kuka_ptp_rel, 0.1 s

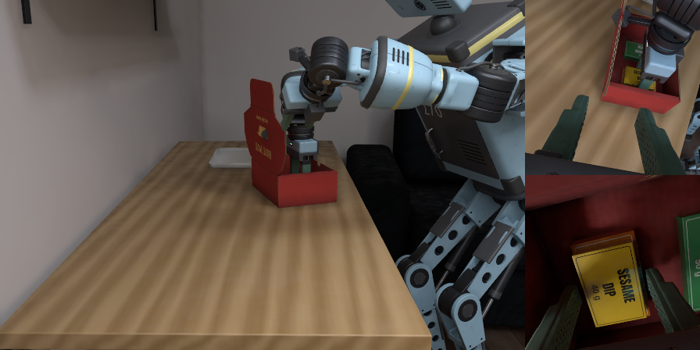R joints 119 -1 -101 63 94 -81 65, 561 44 38, 0 -1 -100, -1 -100 1, 62. L joints 116 40 -70 59 125 -86 -69, 641 225 225, -1 -77 -64, -100 0 1, 45. Torso joints 360. Base. Camera 1072 1325 404, -30 -92 -24, -95 31 -1

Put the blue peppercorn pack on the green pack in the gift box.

R: PTP_REL {A1 2.17, A2 0.56, A3 0.11, A4 0.80, A5 1.84, A6 -0.97, A7 -0.03}
L: PTP_REL {A1 -0.04, A2 -0.05, A3 -0.01, A4 -0.09, A5 -0.01, A6 -0.01, A7 -0.05}
